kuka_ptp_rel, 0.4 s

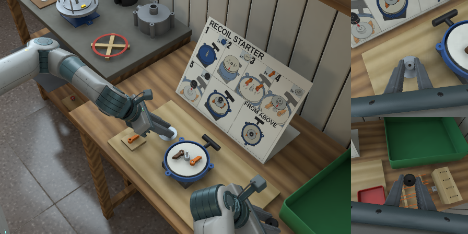R joints 87 59 -79 120 -124 85 70, 676 -343 184, 63 -11 -77, -17 -99 0, 29. L joints 66 39 -77 120 -144 81 68, 662 132 33, 63 -12 -77, -18 -98 0, 25. Torso joints 624. Base. Camera 265 -604 1089, 32 56 -76, 87 -50 0

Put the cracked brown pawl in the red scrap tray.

R: GRIP(21.1)
L: PTP_REL {A1 0.74, A2 0.12, A3 0.06, A4 0.62, A5 0.79, A6 0.64, A7 0.22}
L: GRIP(37.8)
